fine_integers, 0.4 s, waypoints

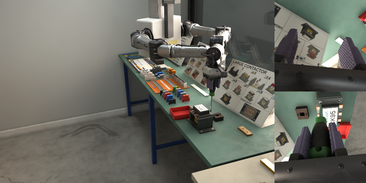R 705 -274 261, 0 0 -100, -28 -96 0, 31. L 579 -90 261, 1 -5 -100, -99 -13 0, 75. Base. Camera 1408 -1256 763, -74 53 -40, 61 79 -7
70516,-27374,26129,31082,-4382,-23,3145,57912,-9000,26064,23393,-20470,595,7542,0,0,0

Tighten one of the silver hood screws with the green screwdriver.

70394,-27533,25329,29994,-9310,-11,0,57902,-8975,26112,23499,-20352,615,7542,2,5,-1
